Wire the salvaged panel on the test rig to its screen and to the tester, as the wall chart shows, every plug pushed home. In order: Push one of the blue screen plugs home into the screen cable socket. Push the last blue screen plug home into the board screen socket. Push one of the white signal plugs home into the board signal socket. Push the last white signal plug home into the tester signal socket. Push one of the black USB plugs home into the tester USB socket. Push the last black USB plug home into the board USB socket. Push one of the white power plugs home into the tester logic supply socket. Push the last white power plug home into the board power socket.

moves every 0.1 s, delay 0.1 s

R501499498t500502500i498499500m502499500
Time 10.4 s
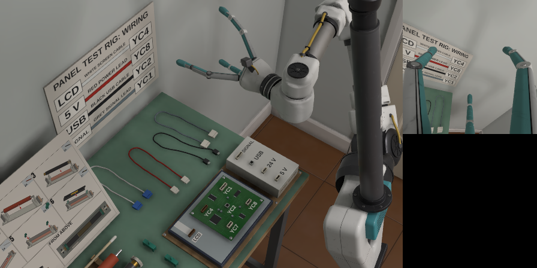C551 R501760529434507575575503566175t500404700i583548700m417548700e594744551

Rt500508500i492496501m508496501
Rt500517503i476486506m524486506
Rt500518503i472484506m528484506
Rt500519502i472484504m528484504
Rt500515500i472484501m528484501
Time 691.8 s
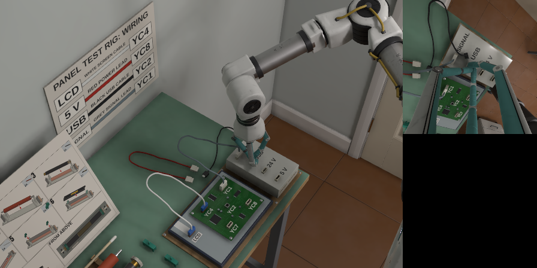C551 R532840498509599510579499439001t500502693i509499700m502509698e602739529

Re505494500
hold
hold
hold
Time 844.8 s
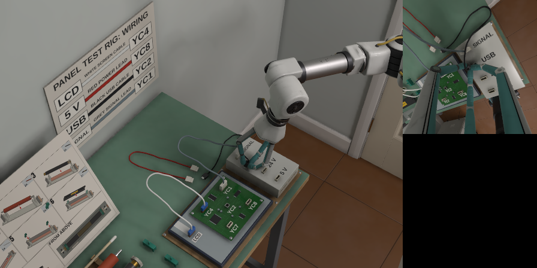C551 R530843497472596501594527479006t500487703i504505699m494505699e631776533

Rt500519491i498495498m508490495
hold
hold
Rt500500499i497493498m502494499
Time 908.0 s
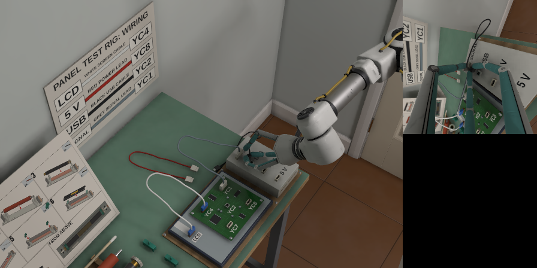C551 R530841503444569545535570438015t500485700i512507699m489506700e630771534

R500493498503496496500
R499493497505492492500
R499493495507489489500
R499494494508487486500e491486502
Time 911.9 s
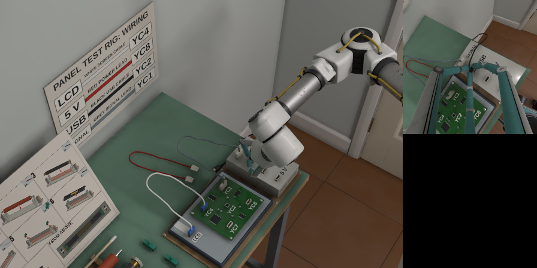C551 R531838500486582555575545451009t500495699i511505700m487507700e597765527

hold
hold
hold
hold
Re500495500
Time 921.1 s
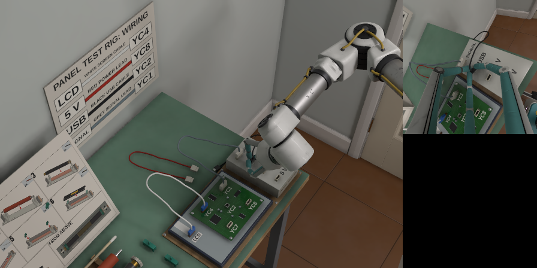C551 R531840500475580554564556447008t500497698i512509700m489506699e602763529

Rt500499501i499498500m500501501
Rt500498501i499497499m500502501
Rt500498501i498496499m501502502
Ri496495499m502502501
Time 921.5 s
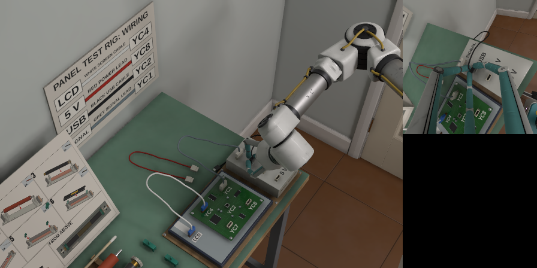C551 R531840500475580554564556447010t500495699i513506700m487507700e602763529

Rt500501500i495496499m503502500
Ri494498499m504501499
Ri494501499m505499498
hold
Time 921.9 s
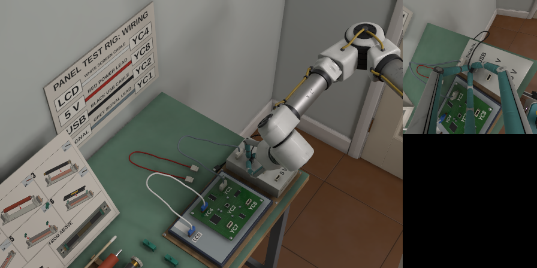C551 R531840499475580554564556447008t500496699i511505700m488508701e602763529

hold
Rt500496501i505503500m498501500
Ri508505500m496503500
Ri511506499m494504500
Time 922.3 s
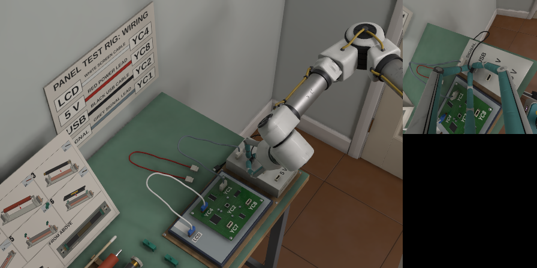C551 R531840500475580554564556447014t500493700i515508700m486509700e602763529

Ri505503500m497502500
Rt500499500i498499500m500499500
Ri495498500m502498499
Ri495498500
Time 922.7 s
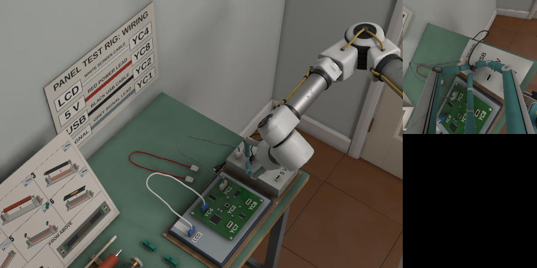C551 R531840500475580554564556447019t500491700i518509700m484510700e602763529

hold
hold
hold
hold
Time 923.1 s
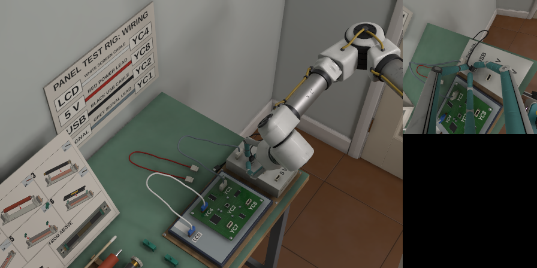C551 R531840500475580554564556447017t500491700i516509700m485509699e602763529

hold
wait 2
R501498500497500499500
R500497502494500498500
R500495504490500496500
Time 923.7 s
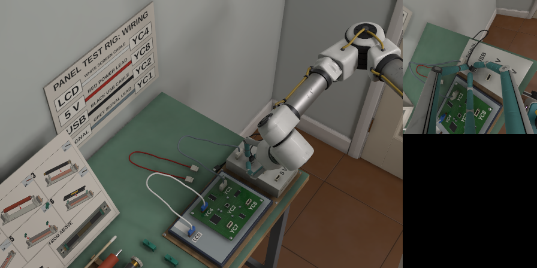C551 R531840500475581553564554446017t500491700i516509700m485509699e603762529

R499494505487500495500
R498494505484500494500
R497493505482499493500
R497493506481499492500
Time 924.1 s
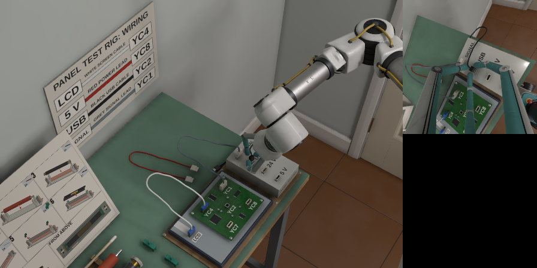C551 R531839501480590539567541439017t500491700i515508700m485509699e609761532

R497493506480499492500
R497493505479500492500
R498494505479500492500e516500504
R498494504482500494500e512498503
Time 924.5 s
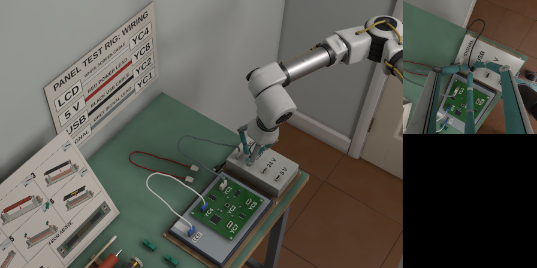C551 R530838501489598518570521432017t500491700i515508700m485509699e615761533

R499495503486499495500e509501502
R499496501491499497500e507500502
Re504501501
R500498499
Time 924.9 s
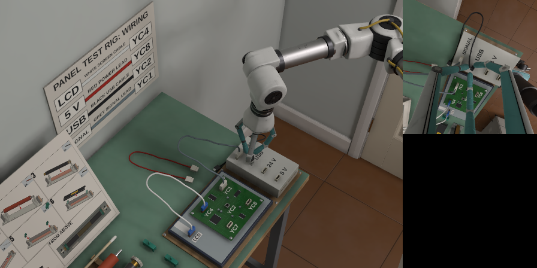C551 R530837502493600505571509431017t500491700i515508700m485509699e617760534

hold
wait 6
Rt500496500
hold
hold
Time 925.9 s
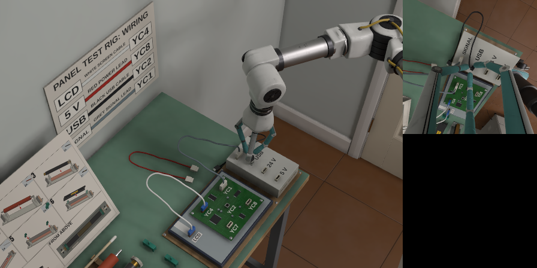C551 R530837502493600505571509431018t500489700i515508700m485509699e617760534

hold
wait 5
R500499500498501500500
R501499500496501500500
R501500502494502500500
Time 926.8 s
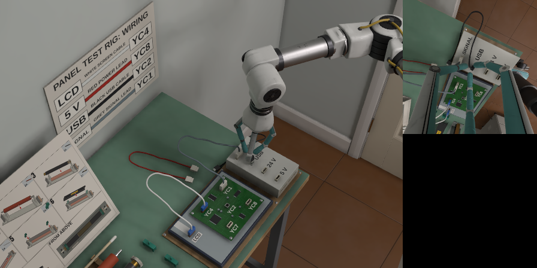C551 R530837502493600503571507430019t500487700i515508700m485509699e617760534

R501500502492502500500
R500499502492502500500
R500499502493501500500
hold
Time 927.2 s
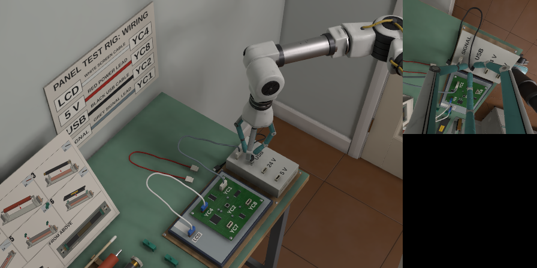C551 R530837502493600495570502428019t500487700i515508700m485509699e619762534

hold
hold
hold
Ri494497500m506496500
hold
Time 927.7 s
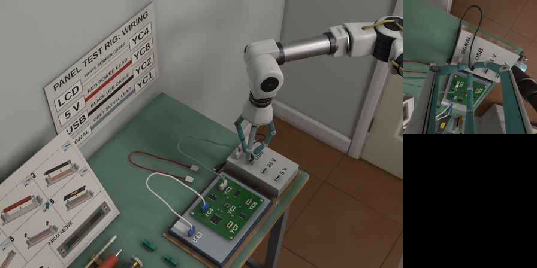C551 R530837502493600494570500428018t500487700i514508700m486509699e620762534

hold
hold
hold
hold
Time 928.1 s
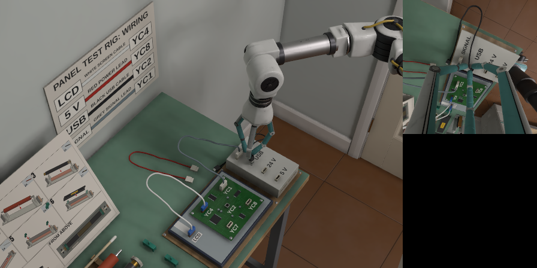C551 R530837502493600494570500428011t500487700i510506700m491505699e620762534

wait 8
R501499498
hold
R502499498
hold
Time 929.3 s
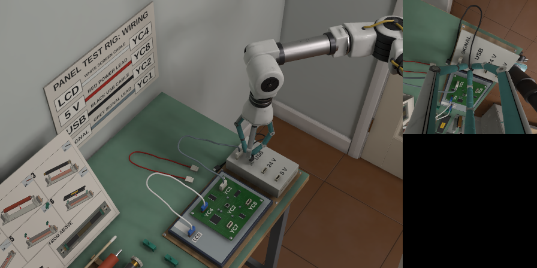C551 R531837502493600494570500428010t500487700i510506700m491505699e620762534

R501499498
hold
hold
hold
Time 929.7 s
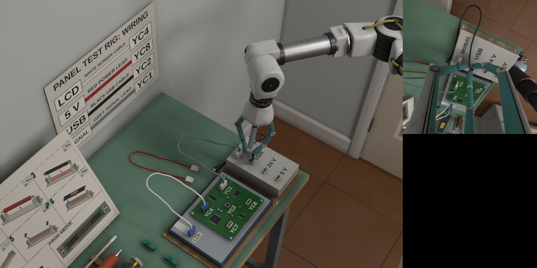C551 R531837502493600494570500428010t500487700i510506700m491505699e620762534

hold
hold
R501500498
hold
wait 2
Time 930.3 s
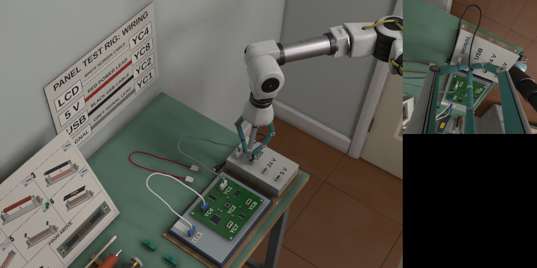C551 R531838502493600494570500428010t500487700i510505700m491505699e620762534

Ri499500499
R500500498
Ri499501499
Rm500501500
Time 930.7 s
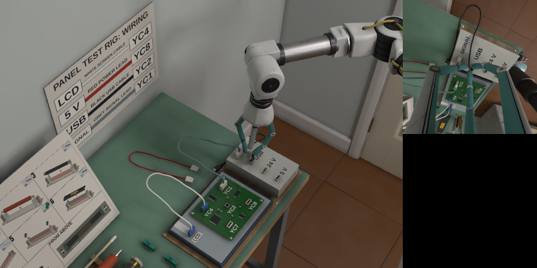C551 R531838502493600494570500428010t500487700i510505699m491505699e620762534

Ri499501500
Ri499501501m500502500
Ri499501502
Ri499501502m501502500
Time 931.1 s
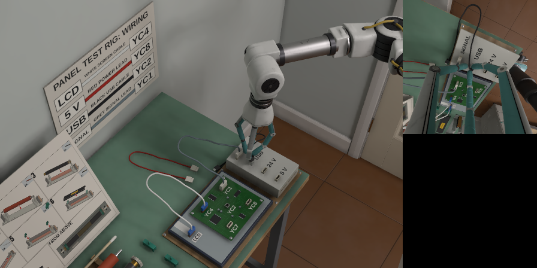C551 R531838502493600494570500428011t500487700i509506699m490506699e620762534

Ri499500502m501501500
Rm500499500
Ri499501500
Ri499502498
